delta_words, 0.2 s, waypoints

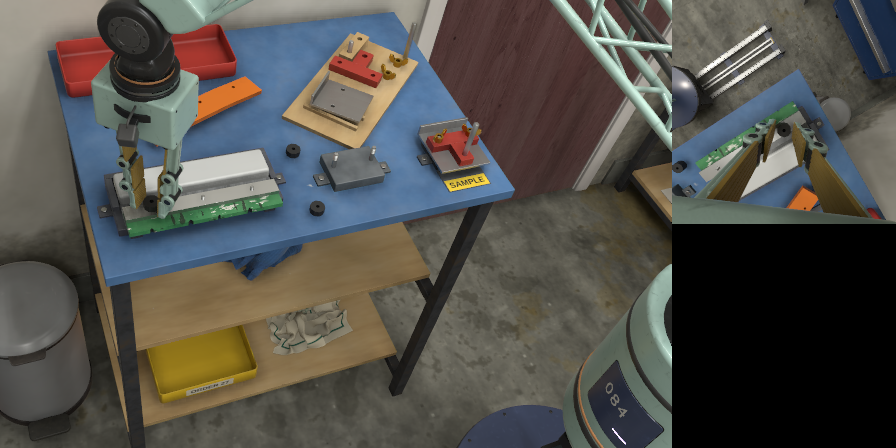R -149 919 783, 0 100 0, -95 0 31, 34. Camera 1869, 12 76 63, 99 -15 0

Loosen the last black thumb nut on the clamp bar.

R right 0 cw 21
